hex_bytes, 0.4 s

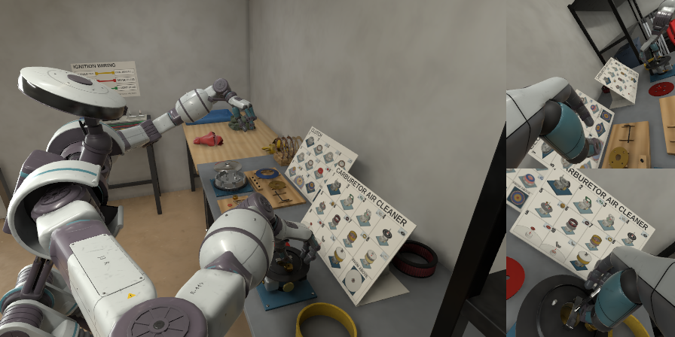R 122 650 725, 10 99 3, 95 -11 30, 31, tips 27 38 151, 34 89 155, 9 90 154. L -29 466 1452, 29 92 -26, -69 39 61, 12, tips 22 -35 153, 23 -81 155, 9 -54 92. Base. Camera 774, 0 43 90, 100 1 0

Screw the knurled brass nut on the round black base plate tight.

7FA7FF7E0800800800B6E7BE7A7812800800800800800800800800800800800800E508008008008008008008008008008007FF7FF
